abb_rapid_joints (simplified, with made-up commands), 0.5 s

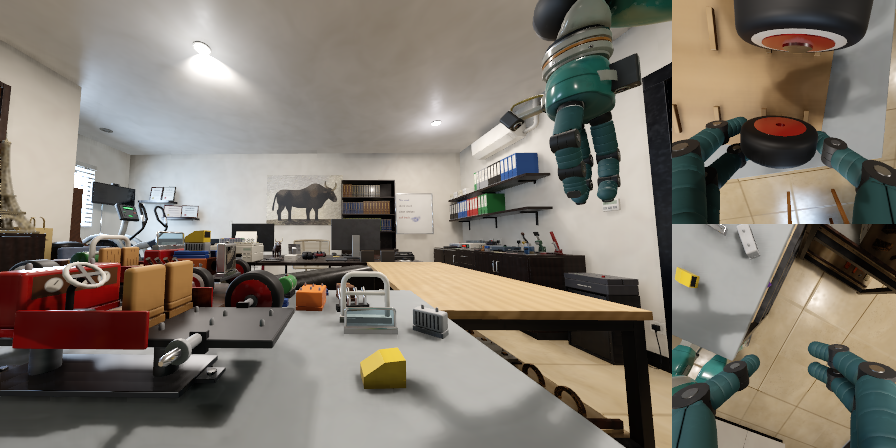R joints 126 105 -67 117 117 -106 115, 393 -348 216, 0 0 -100, 35 -94 0, 48, tips 0 -33 145, 12 32 147, -12 32 147. L joints 105 94 -86 61 -73 84 147, 519 604 44, -1 0 -100, -92 38 1, 52, tips 0 35 145, 12 -43 146, -12 -25 144. Torso joints 354. Base. Camera 178 -14 154, 99 -16 7, -16 -99 0
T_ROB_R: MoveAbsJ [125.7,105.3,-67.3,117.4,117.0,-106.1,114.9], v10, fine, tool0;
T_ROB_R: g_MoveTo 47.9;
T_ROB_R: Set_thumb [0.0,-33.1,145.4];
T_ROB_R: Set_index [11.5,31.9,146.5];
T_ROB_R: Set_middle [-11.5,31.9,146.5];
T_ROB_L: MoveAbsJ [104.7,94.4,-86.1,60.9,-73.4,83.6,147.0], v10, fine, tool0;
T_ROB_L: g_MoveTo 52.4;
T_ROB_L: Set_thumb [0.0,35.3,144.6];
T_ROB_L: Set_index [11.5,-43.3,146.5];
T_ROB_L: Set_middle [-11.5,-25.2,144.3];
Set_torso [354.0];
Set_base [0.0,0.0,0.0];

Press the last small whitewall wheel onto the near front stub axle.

T_ROB_R: MoveAbsJ [125.7,105.3,-67.2,117.3,117.0,-106.2,114.8], v10, fine, tool0;
T_ROB_R: Set_index [11.5,31.6,146.5];
T_ROB_R: Set_middle [-11.5,31.6,146.5];
T_ROB_L: MoveAbsJ [114.7,95.0,-84.2,59.1,-77.3,94.9,147.0], v200, fine, tool0;
T_ROB_L: g_MoveTo 35.9;
T_ROB_L: Set_thumb [0.0,-0.5,131.4];
T_ROB_L: Set_index [11.5,-0.1,135.0];
T_ROB_L: Set_middle [-11.5,-13.4,141.9];
